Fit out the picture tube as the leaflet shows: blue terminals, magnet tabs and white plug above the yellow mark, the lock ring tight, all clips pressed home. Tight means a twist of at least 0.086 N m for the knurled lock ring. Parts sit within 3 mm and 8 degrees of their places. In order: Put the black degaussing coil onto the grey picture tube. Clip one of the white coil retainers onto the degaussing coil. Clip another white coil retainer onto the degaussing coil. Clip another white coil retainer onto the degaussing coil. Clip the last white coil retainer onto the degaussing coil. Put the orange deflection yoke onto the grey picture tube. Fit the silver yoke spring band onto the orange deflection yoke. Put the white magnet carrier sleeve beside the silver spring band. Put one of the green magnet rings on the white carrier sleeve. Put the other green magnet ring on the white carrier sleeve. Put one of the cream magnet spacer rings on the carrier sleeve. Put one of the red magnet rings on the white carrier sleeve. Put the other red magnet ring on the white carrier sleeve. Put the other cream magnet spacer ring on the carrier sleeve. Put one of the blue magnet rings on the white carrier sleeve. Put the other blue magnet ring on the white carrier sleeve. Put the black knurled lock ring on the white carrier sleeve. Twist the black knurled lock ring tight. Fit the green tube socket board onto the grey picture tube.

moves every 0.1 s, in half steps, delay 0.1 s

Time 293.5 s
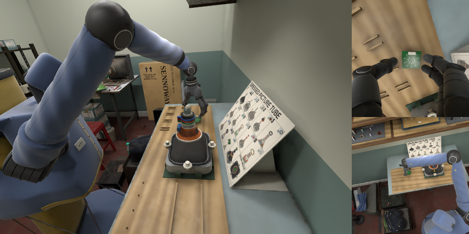C528 R523616469506600501581496441062t500456676i515541678m485541678e458497375

R499508502498498506500
hold
R497500501498500499500
hold
hold
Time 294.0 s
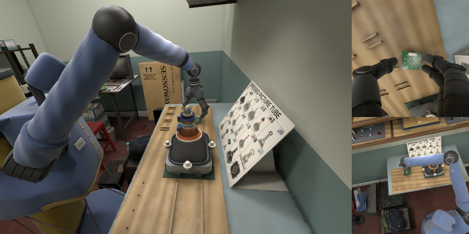C528 R523618469501600499582499443063t500456676i515541678m485542678e460499379

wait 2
R499500502
R501512498
R504526495
R504528495
R501520498
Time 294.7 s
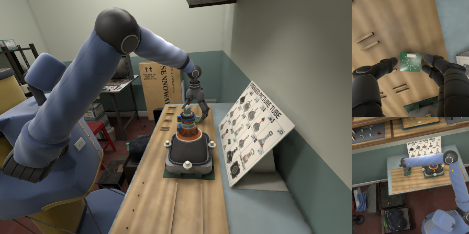C528 R524622469501600499582498443063t500456676i515541678m485542678e461500379

R497508501
hold
hold
Rt500504500i500496500m500496500
Rt500505500i500495500
Rm500495500
